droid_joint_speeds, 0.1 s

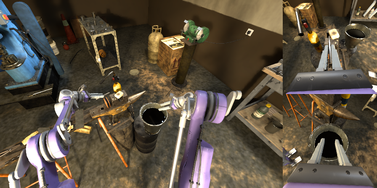R joints 39 43 143 48 83 92, 498 -387 256, 50 50 -71, 71 -71 0, 36. L joints 2 59 112 58 76 93, 717 9 331, 22 -82 -53, -96 -26 0, 9. Torso joints 324. Camera 30 -30 1024, 63 -26 -74, -38 -92 0

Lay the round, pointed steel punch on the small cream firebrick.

[0.00, 0.00, 0.00, 0.00, 0.00, 0.00, 0.54, -0.35, -0.06, 0.10, -0.09, -0.49, 0.33, 1.00, 0.000]
